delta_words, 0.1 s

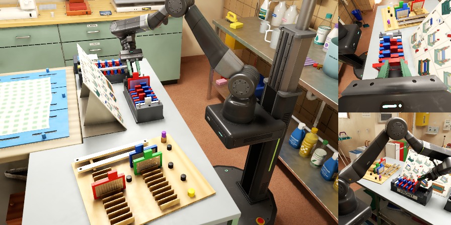R -151 637 1255, 25 65 -72, -95 0 -33, 29. Base. Camera 1630, 2 57 82, 100 -3 0

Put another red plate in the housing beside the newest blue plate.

R down 31 tipaway 0 close 28 B500500500
